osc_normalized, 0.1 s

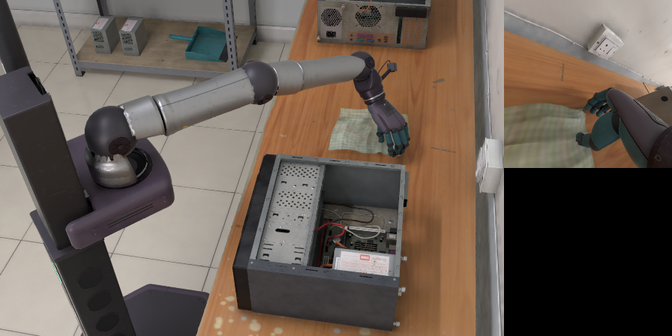R 768 -125 29, -3 -3 -100, 15 -99 2, 48, tips 15 15 125, 21 78 126, 4 78 125, -13 79 122, -28 81 110. Camera -205 -1105 1252, 35 63 -69, 84 -53 -7

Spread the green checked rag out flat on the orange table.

[0.000, 0.000, 0.000, 0.000, 0.000, 0.000, 0.00, 0.000, 0.000, 0.000, 0.000, 0.000, 0.000, 0.000, 0.000, 0.000, 0.000, 0.000, 0.000, 0.000, 0.000, 0.000]
